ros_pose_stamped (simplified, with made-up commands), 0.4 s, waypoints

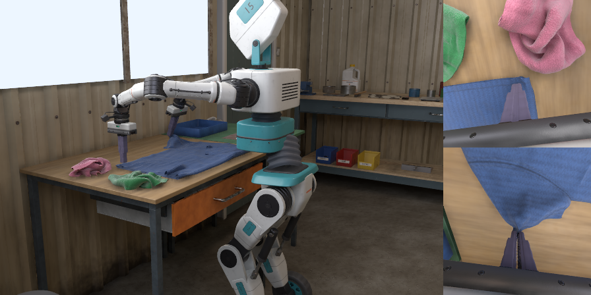R 689 -145 861, 37 -1 -93, 0 100 -1, 4. L 558 350 837, 0 0 -100, 100 0 0, 0. Base. Camera -779 1701 1303, 51 -83 -22, -85 -52 0
right_pose: {position: {x: 0.6886, y: -0.1452, z: 0.8612}, orientation: {x: -0.003, y: 0.983, z: -0.004, w: 0.186}}
right_gripper: {position: 0.0041}
left_pose: {position: {x: 0.5578, y: 0.3499, z: 0.8370}, orientation: {x: -0.706, y: -0.708, z: 0.000, w: 0.001}}
left_gripper: {position: 0.0000}
base: {forward: 0.0000, left: 0.0000, turn_left: 0.000}

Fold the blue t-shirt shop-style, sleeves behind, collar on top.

right_pose: {position: {x: 0.6887, y: -0.1453, z: 0.8609}, orientation: {x: -0.003, y: 0.983, z: -0.004, w: 0.186}}
right_gripper: {position: 0.0064}
left_pose: {position: {x: 0.5635, y: 0.3475, z: 0.8313}, orientation: {x: -0.706, y: -0.708, z: 0.001, w: 0.001}}
left_gripper: {position: 0.0460}
